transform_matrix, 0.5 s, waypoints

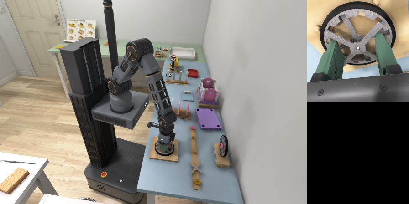R 399 -168 43, 0 0 -100, 5 100 0, 48. Base. Camera 522 -782 785, -24 77 -59, 95 32 2
matrix: -0.999 0.049 0.000 0.399 0.049 0.999 0.000 -0.168 0.000 0.000 -1.000 0.043; gripper: 0.048
base: 0.000 0.000 0.000

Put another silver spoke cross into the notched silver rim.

matrix: -0.999 0.049 0.000 0.400 0.049 0.999 0.000 -0.168 0.000 0.000 -1.000 0.035; gripper: 0.038
